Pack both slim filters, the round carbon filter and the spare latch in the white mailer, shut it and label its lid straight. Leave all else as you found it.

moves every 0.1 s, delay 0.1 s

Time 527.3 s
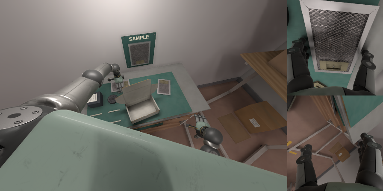C560 R595672288526588540518455587126t500425645i523574647m500574647r477574647e553626179 L440702398501600498480502598126t500583641i523419643m500419643r477419643e434595328 E516560

L500499499500500500500t500494503i500506503m500506503r500506503e499504497
Lt500495503i500507503m500506503r500506503e498507495
L500499499t500501499m500506502r500506502
Li500505502
L500499499m500505501e497507495
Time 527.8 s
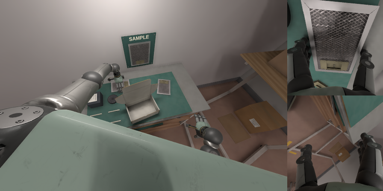C560 R595673288526588540518455587126t500425645i523574647m500574647r477574647e553626179 L440702397501600497480503598126t500580643i523424645m500423645r477423645e434597327 E516560

Li500504501m500503501
L499499499m500505501r500504501
L499498500i500505501m500508501r500507501
Li500507501r500508501
Lm500507501r500507501
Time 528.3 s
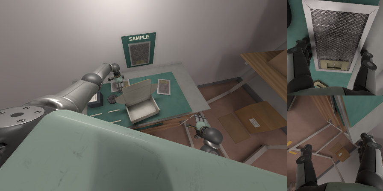C560 R595672288526588540518455587126t500425645i523574647m500574647r477574647e553626179 L440701397501600497480503598126t500581642i523427646m500429646r477427646e433599325 E516560

Li500506500m500506500r500507500
Li500506500m500506500r500507500
Li500506500m500506500
Li500506501m500501501r500507501
Li500507501r500502501
